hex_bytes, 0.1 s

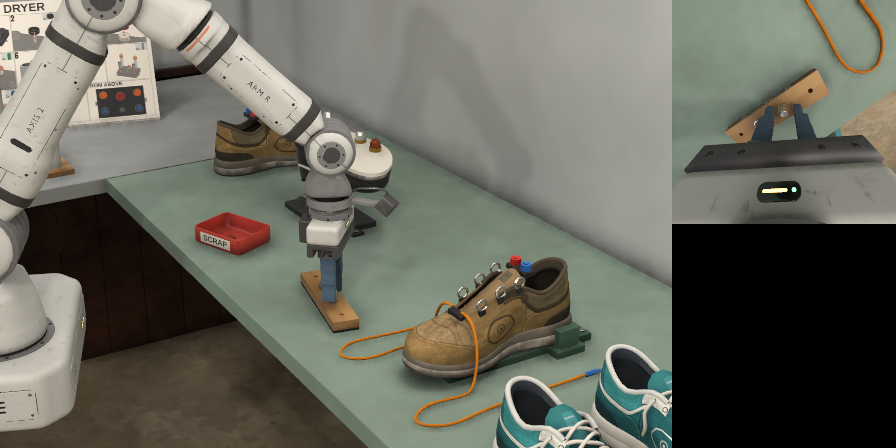R -17 738 1512, 0 100 0, -22 0 -97, 28. Camera 777, -1 39 92, 100 1 0

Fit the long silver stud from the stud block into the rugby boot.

801800819800800800BEF
